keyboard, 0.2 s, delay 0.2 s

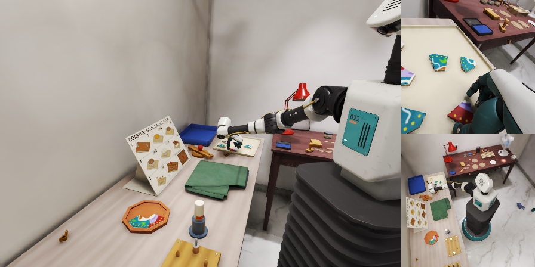R 239 559 1309, -7 97 25, 97 0 26, 34, tips 15 13 125, 15 81 126, 6 43 75, -10 40 66, -21 39 60. Base. Camera 588, 1 34 94, 100 -4 0

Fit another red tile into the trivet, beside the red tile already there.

> f2 x1
